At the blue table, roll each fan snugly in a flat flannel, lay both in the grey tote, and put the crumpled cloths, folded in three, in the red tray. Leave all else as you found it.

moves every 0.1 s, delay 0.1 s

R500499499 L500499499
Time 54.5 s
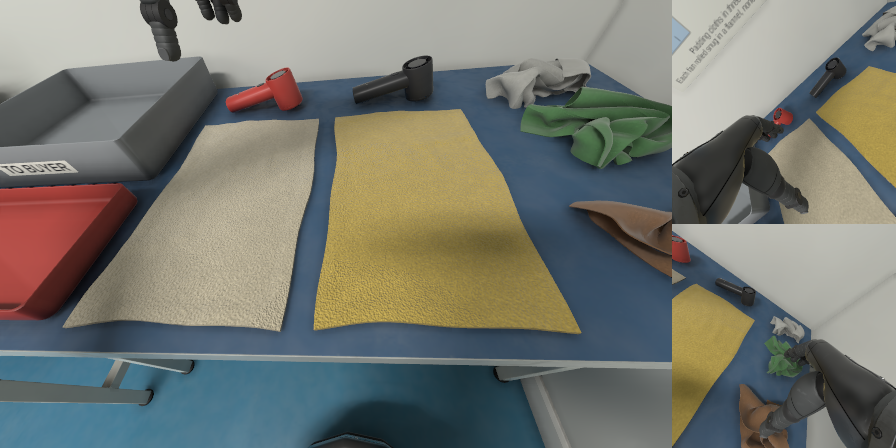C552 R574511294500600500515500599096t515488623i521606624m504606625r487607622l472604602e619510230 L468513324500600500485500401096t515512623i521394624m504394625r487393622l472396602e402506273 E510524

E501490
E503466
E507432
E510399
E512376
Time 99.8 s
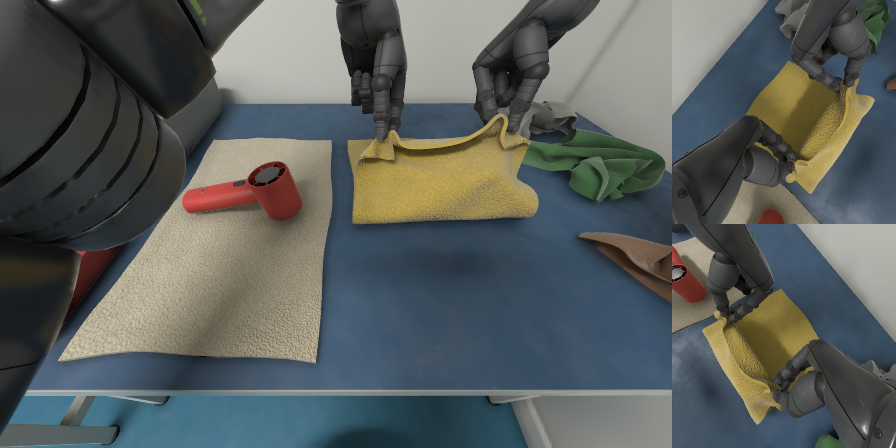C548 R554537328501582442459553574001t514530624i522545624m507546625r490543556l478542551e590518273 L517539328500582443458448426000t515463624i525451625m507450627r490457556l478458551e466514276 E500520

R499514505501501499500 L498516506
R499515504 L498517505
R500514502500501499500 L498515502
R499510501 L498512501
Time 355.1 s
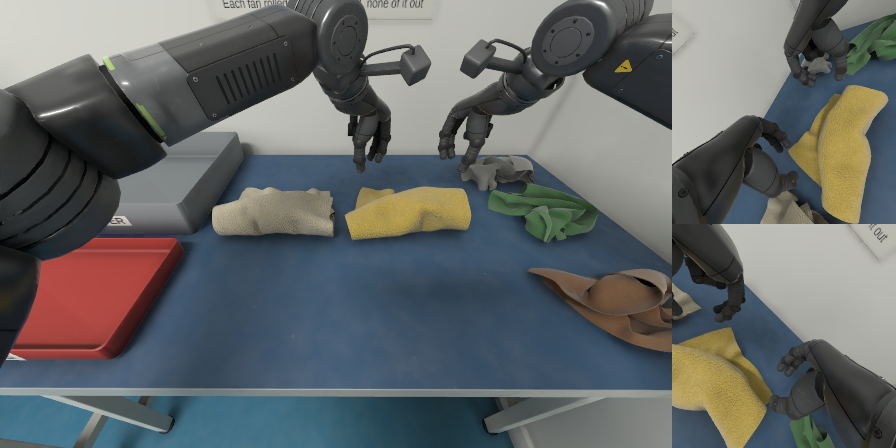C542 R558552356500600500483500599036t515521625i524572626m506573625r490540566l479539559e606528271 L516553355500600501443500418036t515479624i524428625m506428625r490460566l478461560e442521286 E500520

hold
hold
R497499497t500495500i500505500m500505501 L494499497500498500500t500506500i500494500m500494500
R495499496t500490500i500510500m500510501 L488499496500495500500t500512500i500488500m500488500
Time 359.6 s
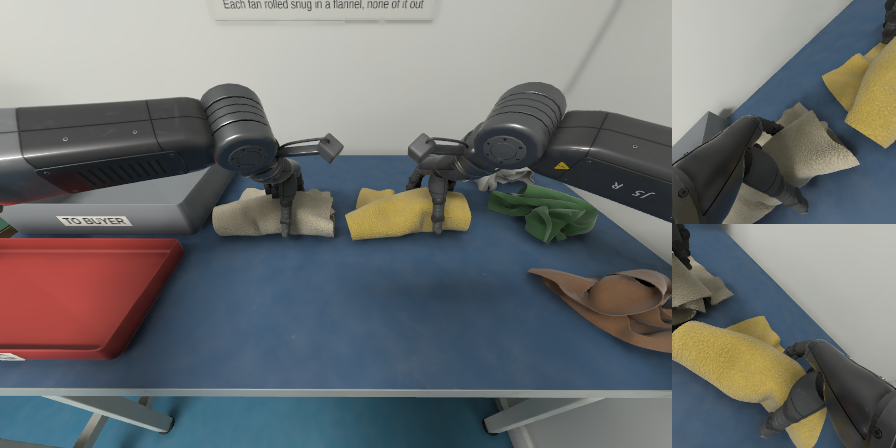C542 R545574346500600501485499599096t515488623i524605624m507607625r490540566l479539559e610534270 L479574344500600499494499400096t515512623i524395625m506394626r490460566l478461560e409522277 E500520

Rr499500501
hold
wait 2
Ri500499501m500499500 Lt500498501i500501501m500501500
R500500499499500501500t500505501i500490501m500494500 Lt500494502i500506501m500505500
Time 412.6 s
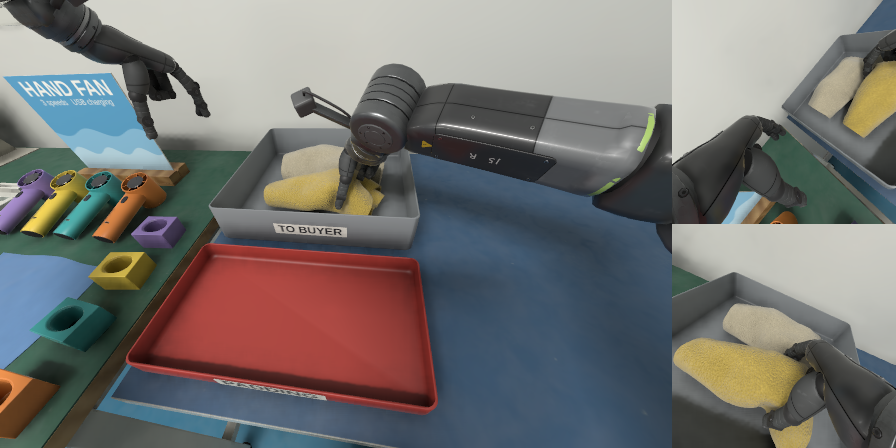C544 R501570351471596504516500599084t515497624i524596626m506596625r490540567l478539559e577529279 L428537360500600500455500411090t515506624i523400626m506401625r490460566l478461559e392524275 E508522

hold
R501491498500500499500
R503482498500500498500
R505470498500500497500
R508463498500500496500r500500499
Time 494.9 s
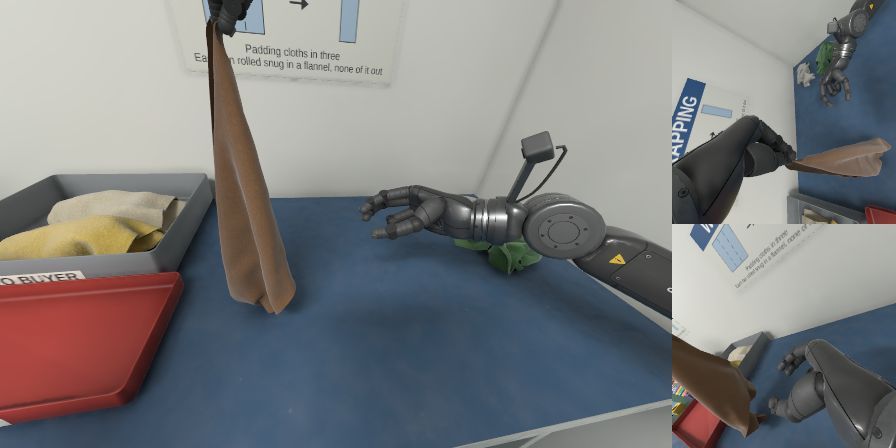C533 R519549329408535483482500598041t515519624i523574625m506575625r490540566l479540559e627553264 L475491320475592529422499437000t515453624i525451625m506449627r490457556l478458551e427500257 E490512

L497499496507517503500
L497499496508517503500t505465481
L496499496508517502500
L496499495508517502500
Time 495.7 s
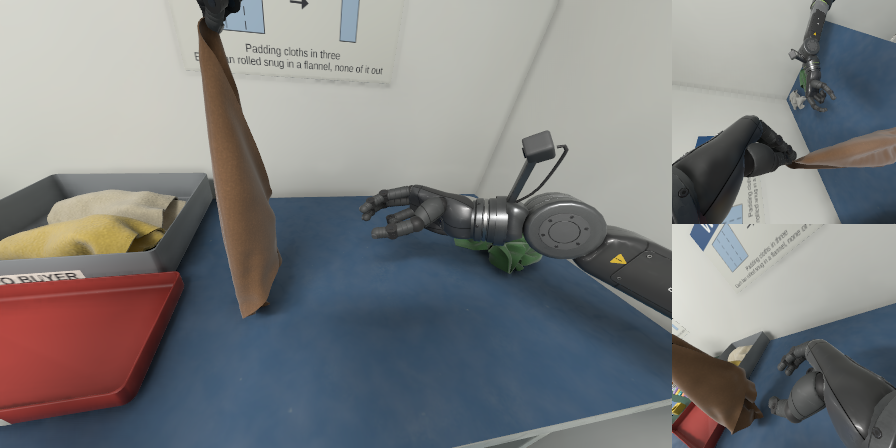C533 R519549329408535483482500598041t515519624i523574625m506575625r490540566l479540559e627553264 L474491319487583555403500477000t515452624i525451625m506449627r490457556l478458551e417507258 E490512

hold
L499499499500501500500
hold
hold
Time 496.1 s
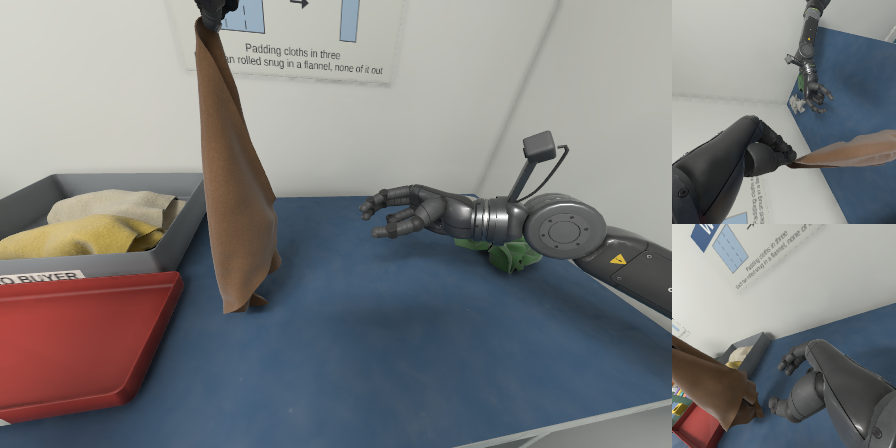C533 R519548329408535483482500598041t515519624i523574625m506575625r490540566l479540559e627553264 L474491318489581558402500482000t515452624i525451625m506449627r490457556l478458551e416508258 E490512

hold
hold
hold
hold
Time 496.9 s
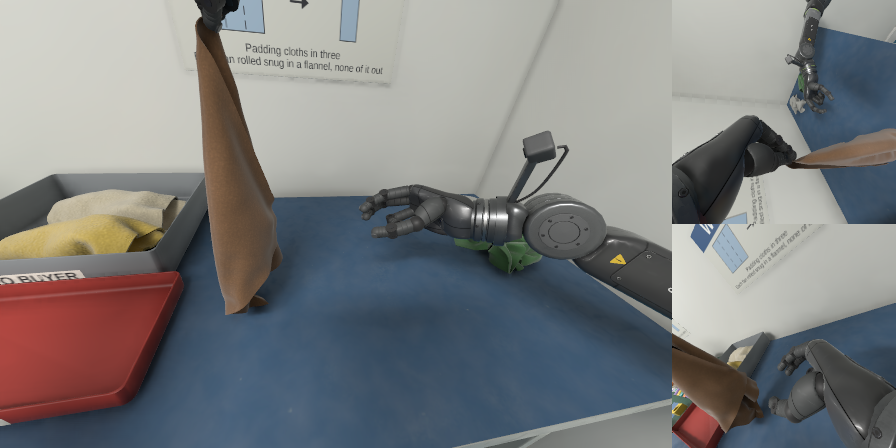C533 R519548329408535483482500598041t515519624i523574625m506575625r490540566l479540559e627553264 L474491318489581558402500482000t515452624i525451625m506449627r490457556l478458551e416508258 E490512

L498499498
hold
hold
hold
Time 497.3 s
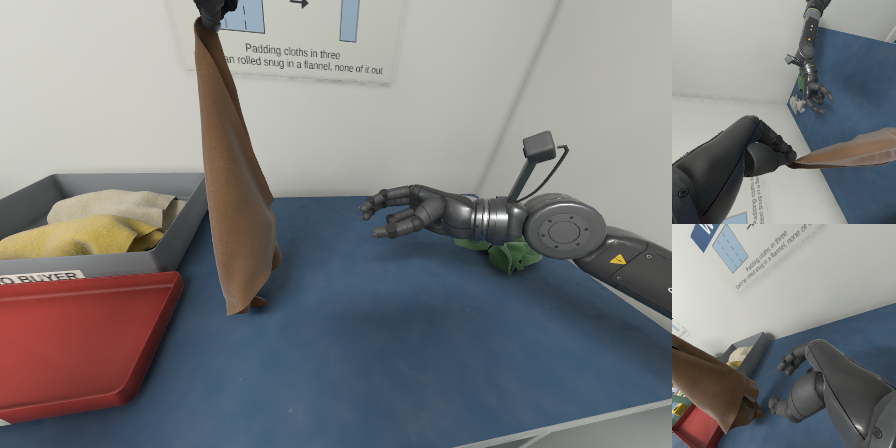C533 R519548329408535483482500598041t515519624i523574625m506575625r490540566l479540559e627553264 L473491318489581558402500482000t515452624i525451625m506449627r490457556l478458551e415508258 E490512

hold
hold
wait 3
Rt500503500i500497500m500497500 L499498498501503500500
R498499498500499500500t500504500i500495500m500495500 L499498498502507500500
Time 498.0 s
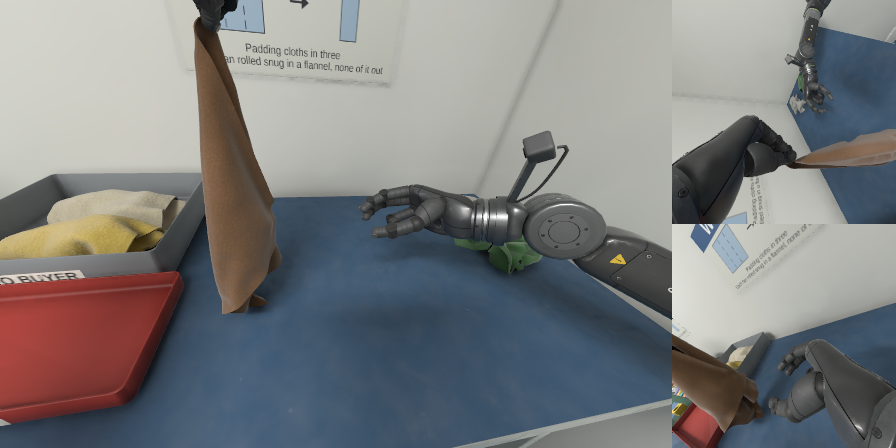C533 R519548329408535483482500598041t515519624i523574625m506575625r490540566l479540559e627553264 L473491318489581558402500482000t515452624i525451625m506449627r490457556l478458551e415508258 E490512

R496499498500498500500t500504500i500495500 L498498499502512500500
R494499498500498501500t500504500m500496500 L497498499502515500500
R494499499500498501500t500502500m500499500 L498497498503517500500
R494499499499498501500t501511498i500494499m500494499r500500498l500500499 L498497498503518500500
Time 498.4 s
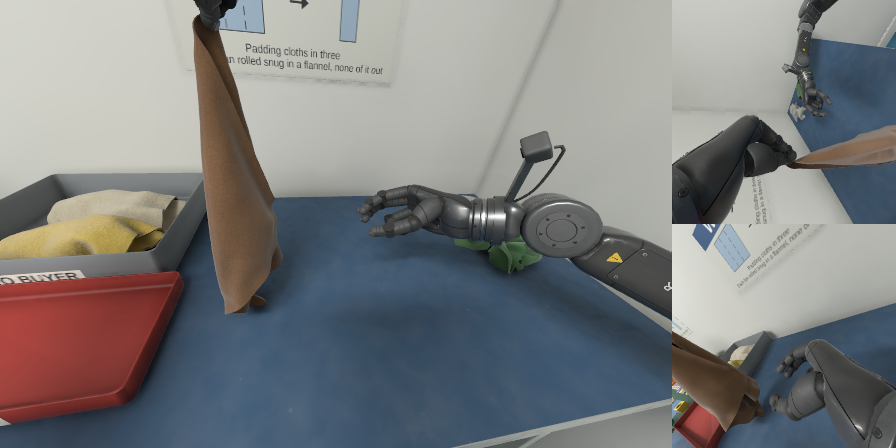C533 R518549328408534481480500598032t515523624i523569625m506570625r490540566l479540559e626553265 L473490318497580560400500495000t515452624i525451625m506449627r490457556l478458551e415510260 E490512

R494498498499497501500t500499500i500499500m500499500r500500501l500499501 L498497498503518500500
R494498498t500508499i500496499m500496499r500500499l500500499 L498498499503518499500
R494499498500498501500t499496501i500503500m500502500r500500501l500500501 L498498499503517499500
R493499498500498502500m500502501 L497498499503517499500
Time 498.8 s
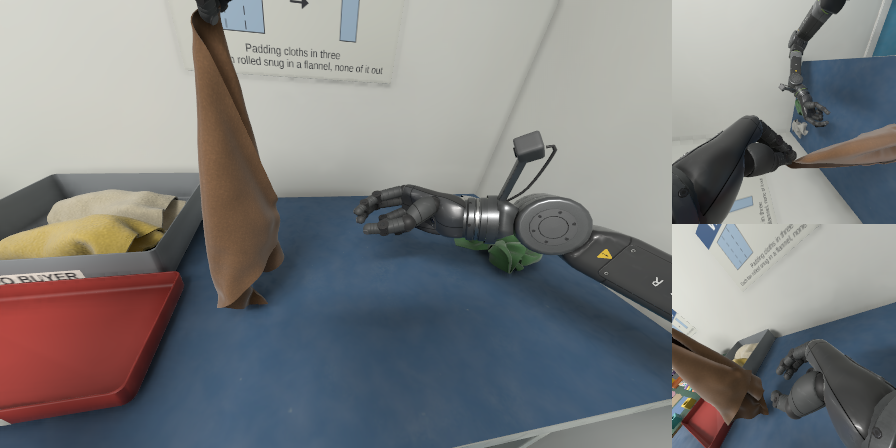C533 R516548328408533478477501597024t516527624i523566625m506567625r490540566l479539559e625554267 L473489318512577563402500519000t515452624i525452625m506449627r490457556l478458551e416512262 E490512

R493499498500497502500i500503501 L497498498503518499500
R493499498 L498499498502518499500
R493498498500498501500 L498499499502517499500
R493498497500498501500 L498498499503517499500
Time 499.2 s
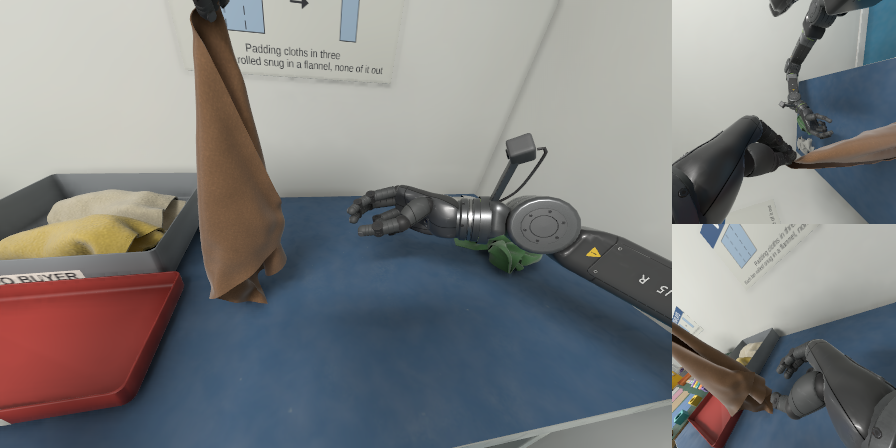C533 R514549328408531475474500597028t515525624i524569625m506569626r490540566l479539560e624555268 L473489318528574561409501541000t515452624i525452625m506449627r490457556l478458551e419513264 E490512

R493498497500497501500 L497498499503517499500
R492499497500497501500e496499506 L498499499502518499500e515490499
R492499497e495499506 L498499500502518499500
R492499497500498501500e495500506 L498499500502517498500
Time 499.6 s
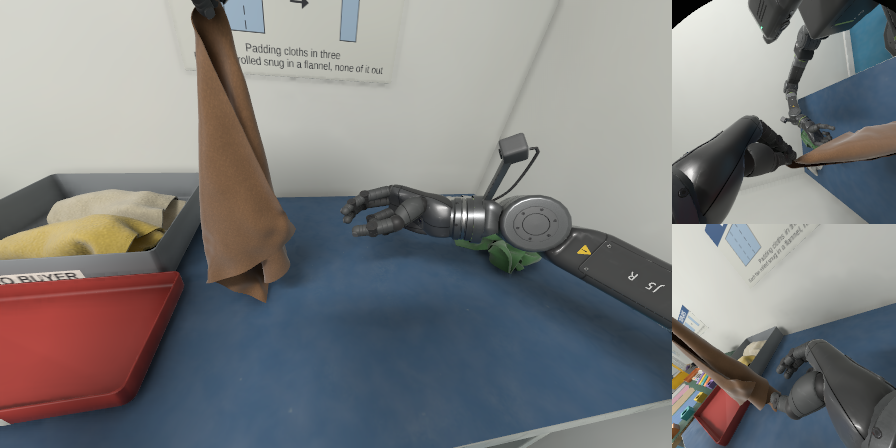C533 R511548327409529472471500596028t515525624i524568626m506569626r490540566l479539560e623555270 L473488318542572555421500561000t515452624i525452625m506449627r490457556l478458551e424511265 E490512

R493498497 L498500499502514499500e523484496
R494499498500499501500 L499500498501510499500
L498499498501505499500
hold
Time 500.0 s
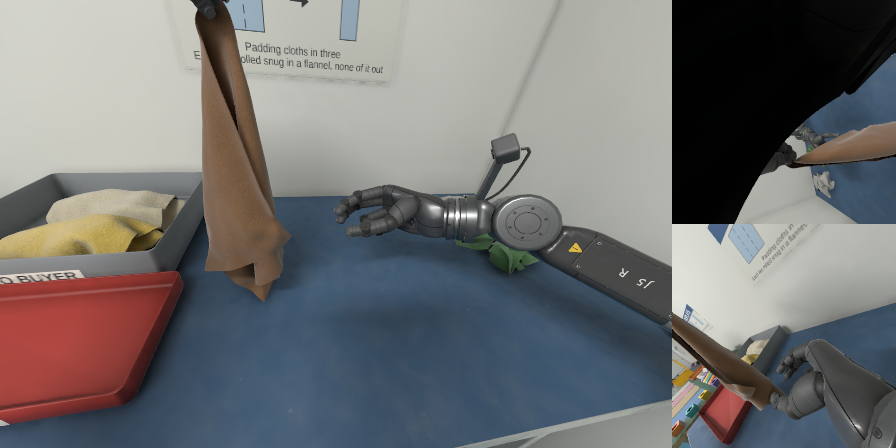C533 R509548326409528470469500595028t515525624i524568626m506569626r490540566l479539560e621555271 L473488318553570547434500575000t515452624i525452625m506449627r490457556l478458551e431505263 E490512

hold
hold
hold
hold
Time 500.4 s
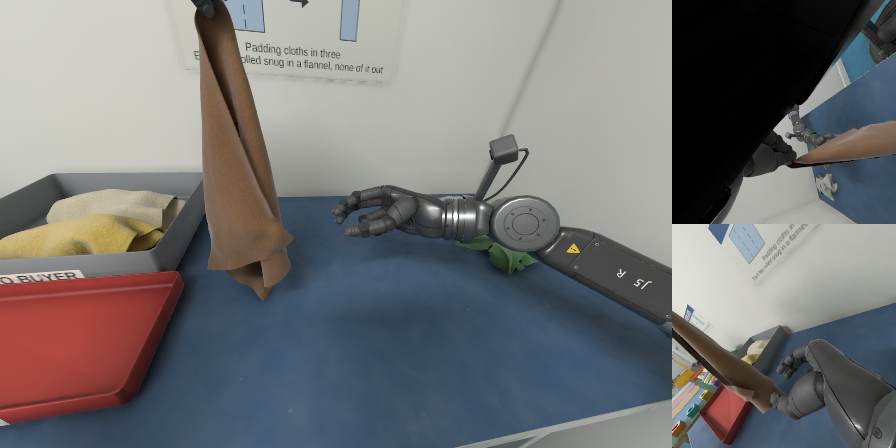C533 R508548326409528470469500595028t515525624i524568626m506569626r490540566l479539560e621555271 L473488319555569547435501576000t515452624i525452625m506449627r490457556l478458551e433504263 E490512

hold
hold
hold
hold
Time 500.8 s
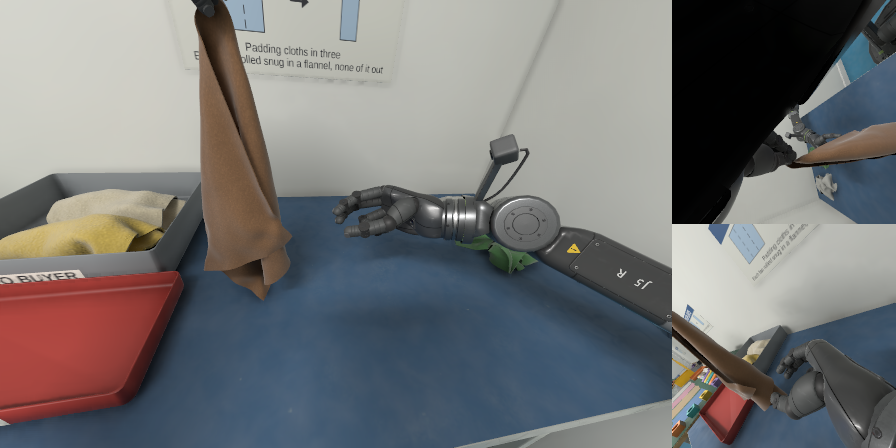C533 R508548326409528470469500595028t515525624i524568626m506569626r490540566l479539560e621555271 L473488319555569547435500576000t515452624i525452625m506449627r490457556l478458551e433504263 E490512

hold
L499499497501501500500
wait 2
L499500498500500500500
hold
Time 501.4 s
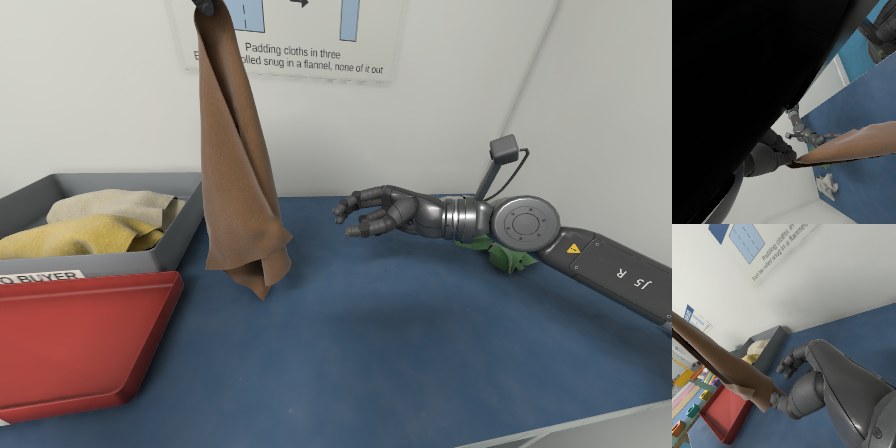C533 R508548326409528470469500595028t515525624i524568626m506569626r490540566l479539560e621555271 L473488319555569547435500576000t515452624i525452625m506449627r490457556l478458551e433504262 E490512

hold
L500500497
hold
hold
hold
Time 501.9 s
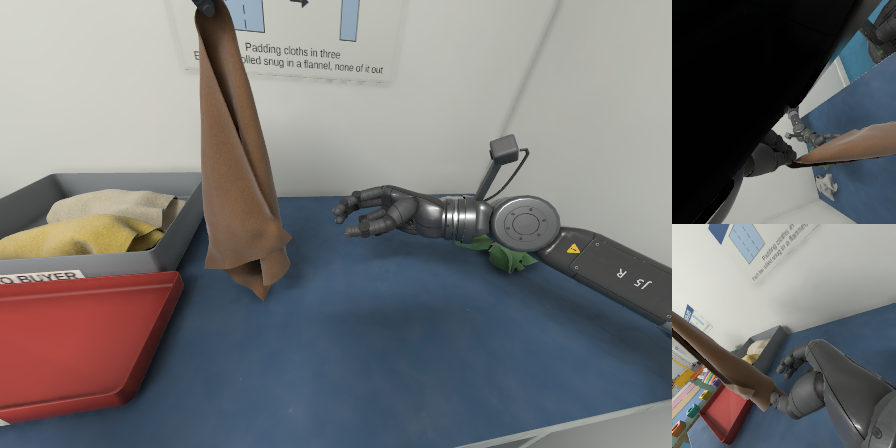C533 R508548326409528470469500595028t515525624i524568626m506569626r490540566l479539560e621555271 L473488318555569547435500576000t515452624i525452625m506449627r490457556l478458551e433504263 E490512

hold
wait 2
R495499497500499500500
R489500495
R483501493499500501500
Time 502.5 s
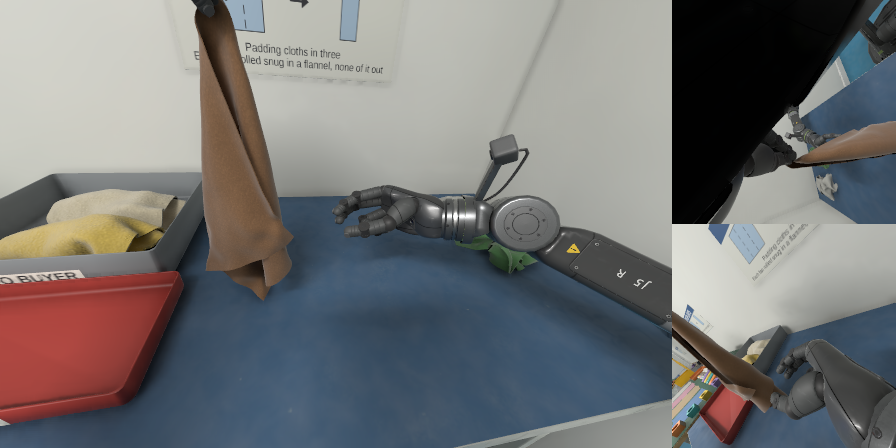C533 R508548326409528470469500595028t515525624i524568626m506569626r490540566l479539560e621555272 L473488319555569547435500576000t515452624i525452625m506449627r490457556l478458551e433504263 E490512

R479501491499500502500
R477501489
R477502488499500502500
R477501487
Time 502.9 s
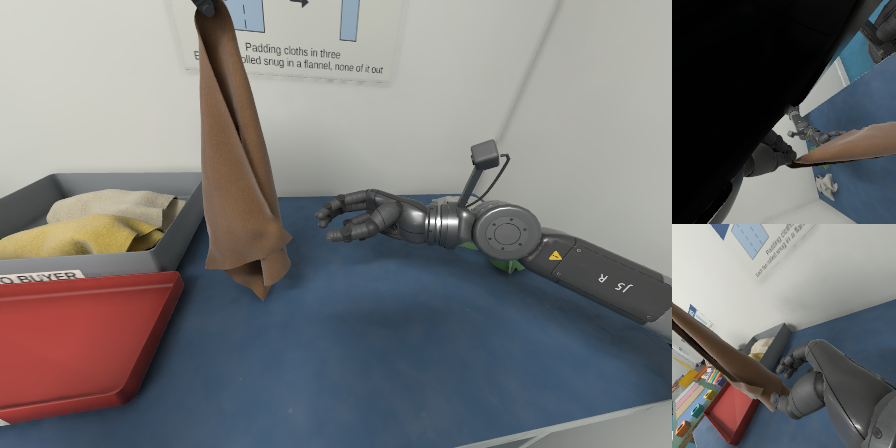C533 R501549323409526469468500595028t515525624i524568626m506569626r490540566l479539560e619554275 L473488319555569547435500576000t515452624i525452625m506449627r490457556l478458551e433504263 E490512

R478501486499500502500
R479501485500500502500
R480501484499500502500e492487507
R484500486500500502500
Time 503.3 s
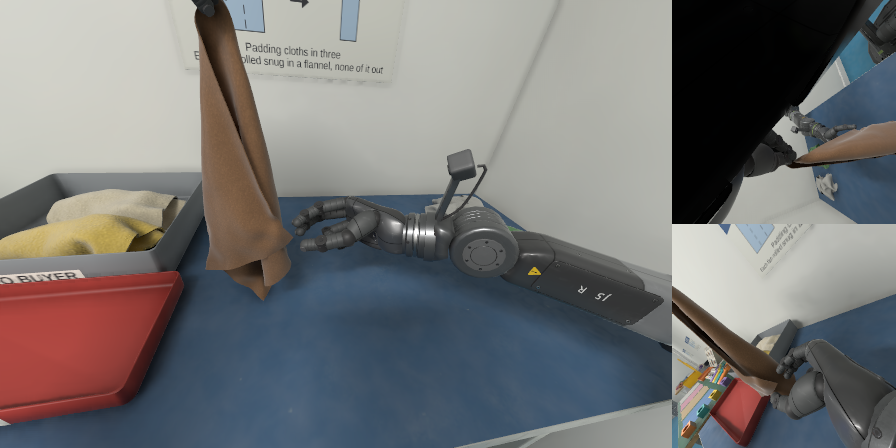C533 R493550318408523469468501595028t515525624i524568626m506569626r490540566l479539560e615551277 L473488319555569547435500576000t515452624i525452625m506449627r490457556l478458551e433504263 E490512

R488499488500500502500
R493500492
hold
R499499498
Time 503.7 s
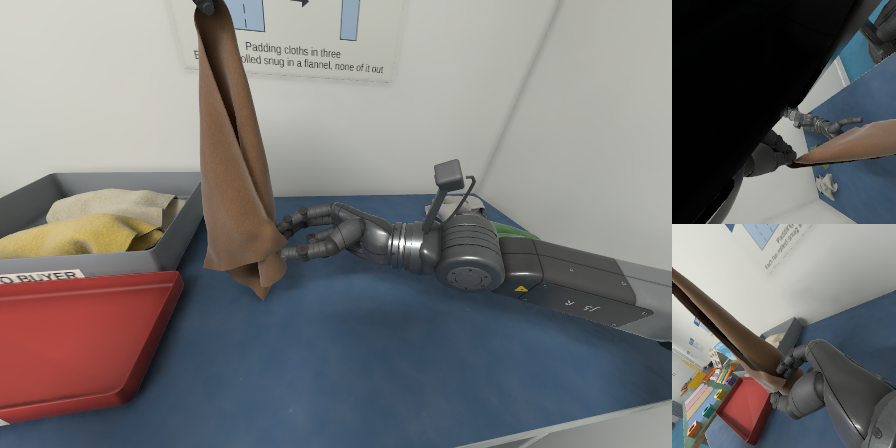C533 R488550314407521469468500595028t515525624i524568626m506569626r490540566l479539560e614548279 L473488318555569547435500576000t515452624i525452625m506449627r490457556l478458551e433504262 E490512

hold
hold
hold
hold
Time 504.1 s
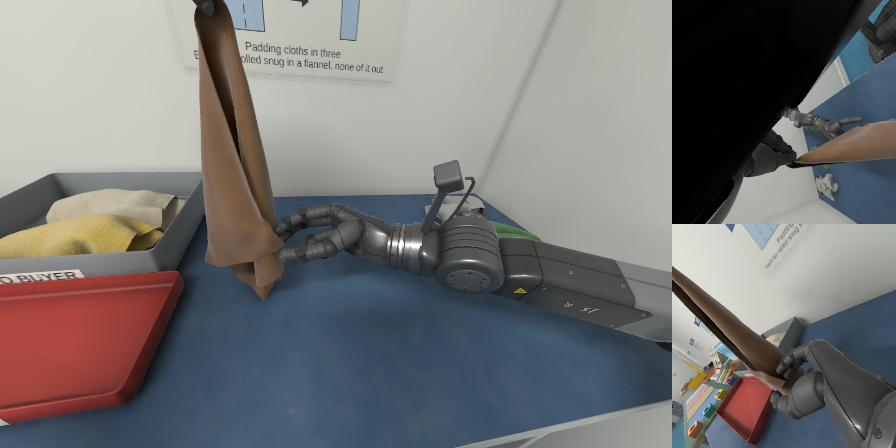C533 R488550314407521469468500595028t515525624i524568626m506569626r490540566l479539560e614548279 L473488318555569547435500576000t515452624i525452625m506449627r490457556l478458551e433504262 E490512

hold
hold
hold
hold
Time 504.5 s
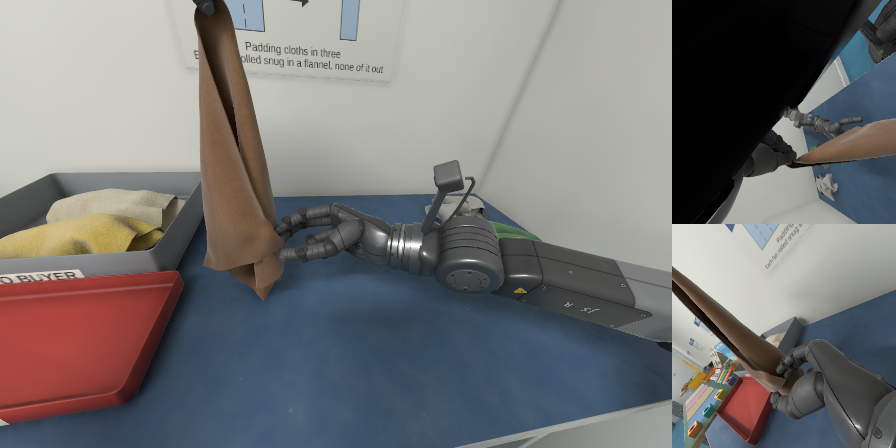C533 R488550314407521469468500595028t515525624i524568626m506569626r490540566l479539560e614548279 L473488318555569547435500576000t515452624i525452625m506449627r490457556l478458551e433504262 E490512

hold
hold
hold
hold
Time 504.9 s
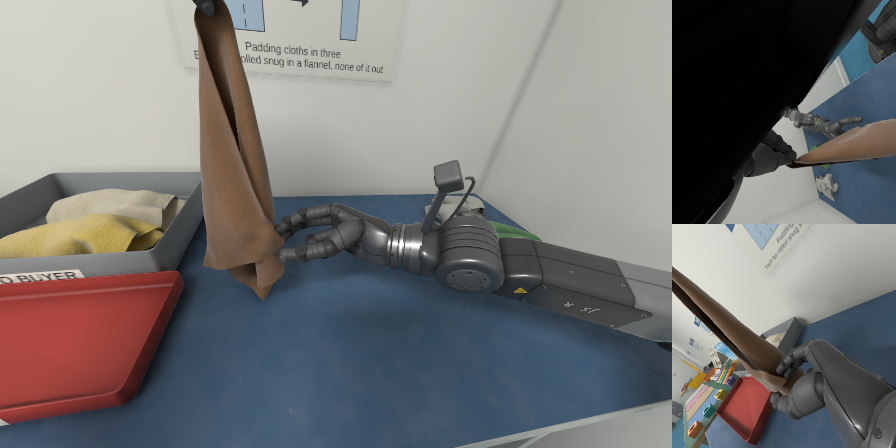C533 R488550314407521469468500595028t515525624i524568626m506569626r490540566l479539560e614548279 L473488318555569547435500576000t515452624i525452625m506449627r490457556l478458551e433504262 E490512

hold
hold
hold
hold
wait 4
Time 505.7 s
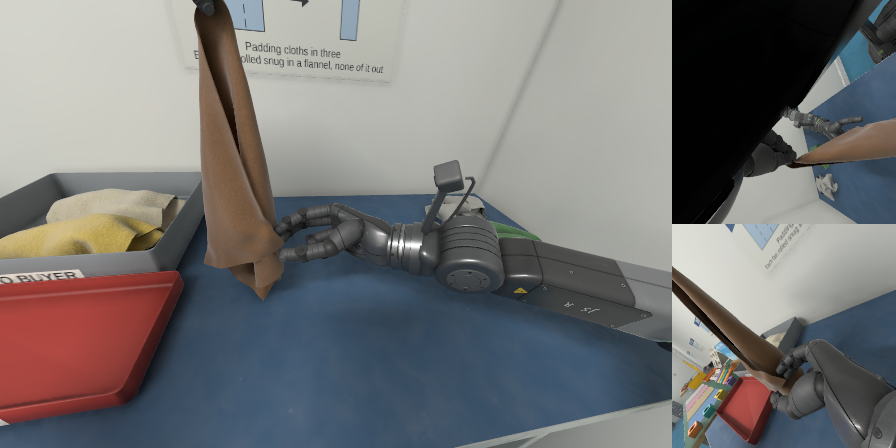C533 R488550314407521469468500595028t515525624i524568626m506569626r490540566l479539560e614548279 L473488318555569547435500576000t515452624i525452625m506449627r490457556l478458551e433504262 E490512

hold
hold
hold
hold
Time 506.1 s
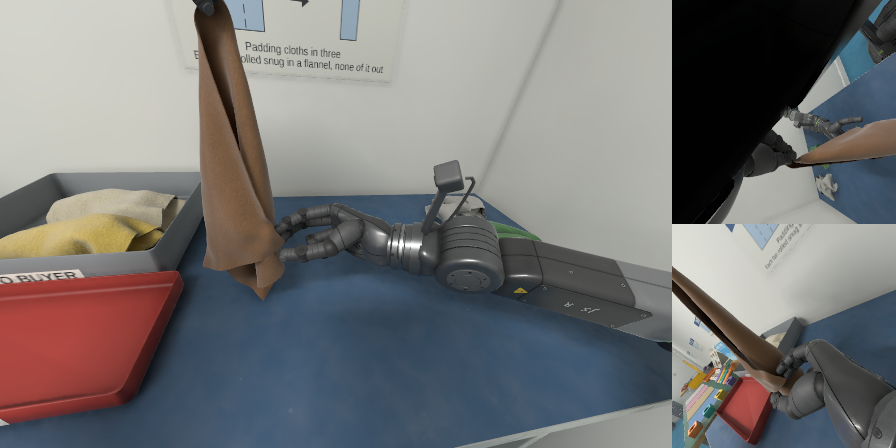C533 R488550314407521469468500595028t515525624i524568626m506569626r490540566l479539560e614548279 L473488318555569547435500576000t515452624i525452625m506449627r490457556l478458551e433504262 E490512

hold
R497499496500498500500
R495499494500496500500
R494499492500495500500e496495503
R494499492500495500500
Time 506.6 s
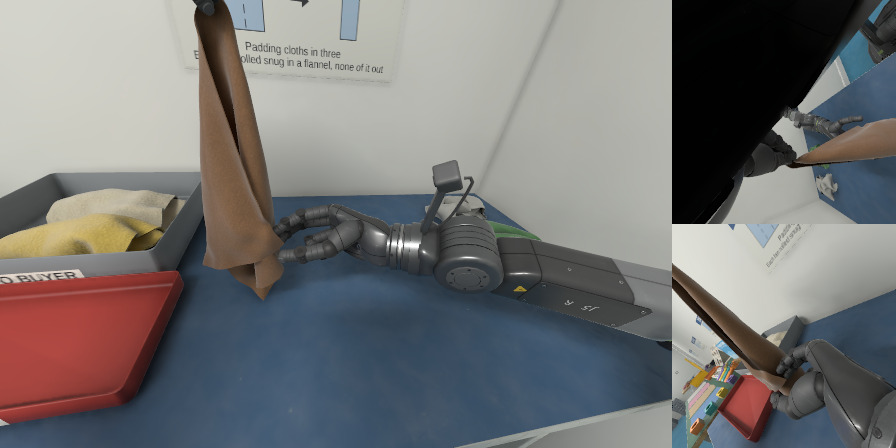C533 R487550313408521467466500594028t515525624i524568626m506569626r490540566l479539560e613548279 L473488318555569547435500576000t515452624i525452625m506449627r490457556l478458551e433504262 E490512

R496499494
hold
hold
hold
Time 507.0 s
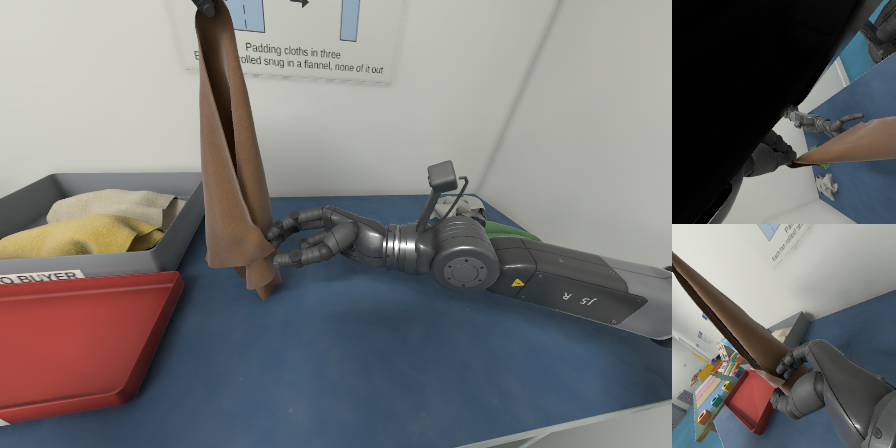C533 R486550311410521463462500592028t515525624i524568626m506569626r490540566l479539560e612548280 L473488319555569547435500576000t515452624i525452625m506449627r490457556l478458551e433504263 E490512

hold
hold
hold
hold
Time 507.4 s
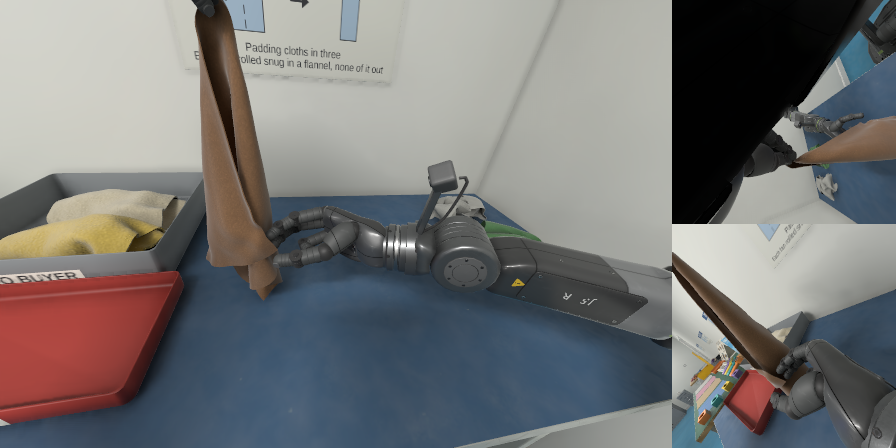C533 R486550311410521463462500592028t515525624i524568626m506569626r490540566l479539560e612548280 L473488319555569547435500576000t515452624i525452625m506449627r490457556l478458551e433504263 E490512

hold
hold
hold
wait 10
R499500498500503499500e499495500
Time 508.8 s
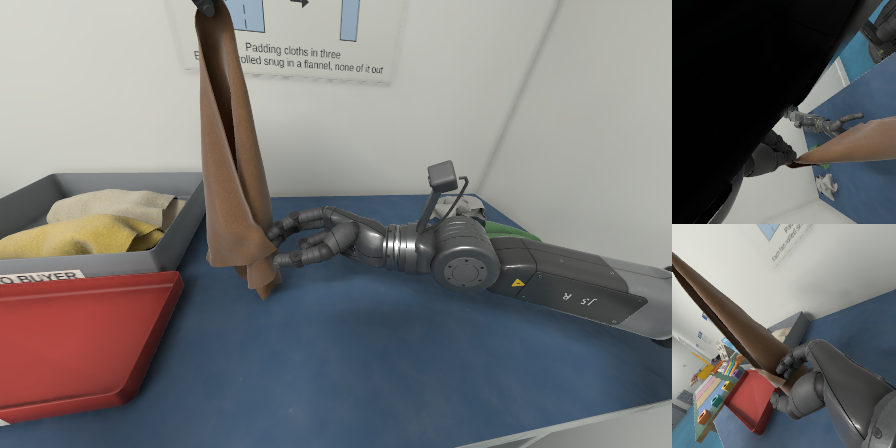C533 R486550311410521463462500592028t515525624i524568626m506569626r490540566l479539560e612548280 L473488319555569547435500576000t515452624i525452625m506449627r490457556l478458551e433504263 E490512

R498501496500506499500
R496501494500510499500
R496500494500514500500
R497500496500517500500
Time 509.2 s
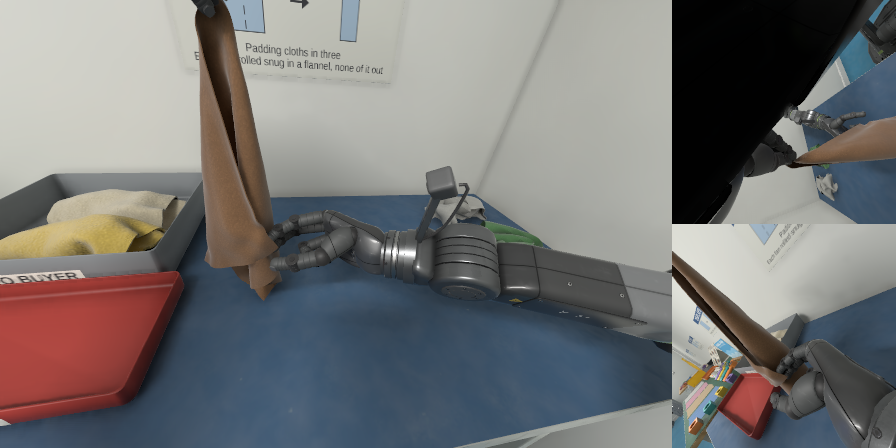C533 R485551310407522471470501595028t515525624i524568626m506569626r490540566l479539560e613548280 L473488319555569547435500576000t515452624i525452625m506449627r490457556l478458551e433504263 E490512

R498499497501518501500
R497499496501517501500
R496499495501517501500
R495499495500517500500
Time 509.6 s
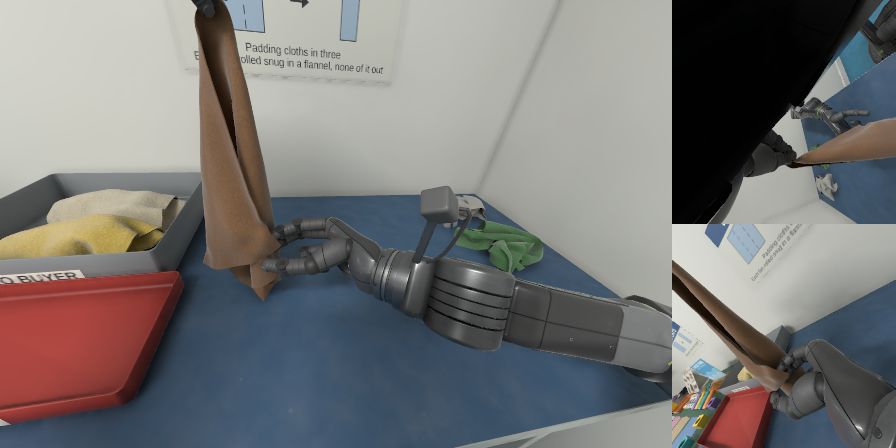C533 R485551310403521493493500600028t515525624i524568626m506569626r490540566l479539560e609560283 L473488319555569547435500576000t515452624i525452625m506449627r490457556l478458551e433504263 E490512

R495500495500516500500e477505515
R496501496500514500500
R497500497500511500500
hold
